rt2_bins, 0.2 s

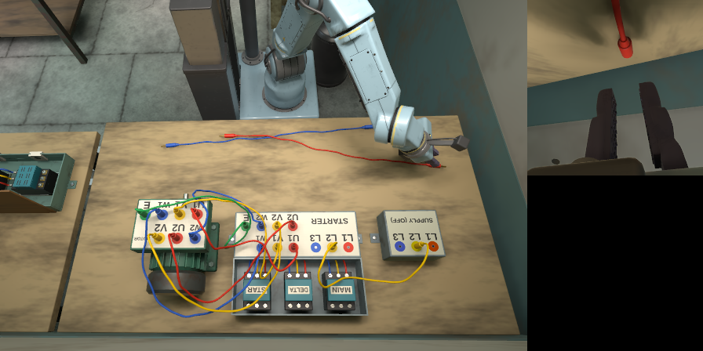R 411 -411 55, 72 -13 -69, 17 99 -1, 19. Base. Camera 13 -753 779, -3 40 -92, 100 -1 -4

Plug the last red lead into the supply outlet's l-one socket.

0 128 128 125 128 126 125 188 128 128 128
